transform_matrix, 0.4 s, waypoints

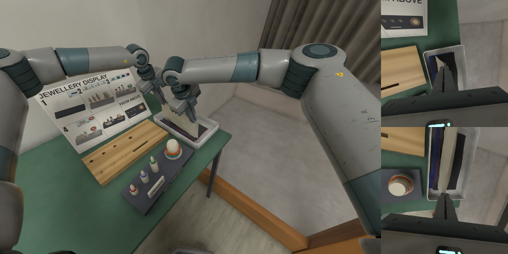R 636 59 146, 28 -19 -94, 78 -53 34, 2. L 758 229 150, 28 -19 -94, 78 -53 34, 2. Base. Head 7 43. Camera 139 12 566, 72 9 -68, 12 -99 0
right matrix: 0.566 0.775 0.280 0.636 0.824 -0.532 -0.193 0.059 0.000 0.340 -0.940 0.146; gripper: 0.002
left matrix: 0.562 0.777 0.284 0.758 0.827 -0.529 -0.189 0.229 0.003 0.341 -0.940 0.150; gripper: 0.002
base: 0.000 0.000 0.000
head: 0.118 0.749

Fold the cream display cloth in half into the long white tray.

right matrix: 0.560 0.778 0.284 0.642 0.829 -0.527 -0.190 0.055 0.002 0.342 -0.940 0.134; gripper: 0.003
left matrix: 0.556 0.780 0.288 0.762 0.831 -0.524 -0.186 0.227 0.006 0.343 -0.939 0.136; gripper: 0.003
base: 0.000 0.000 -0.001
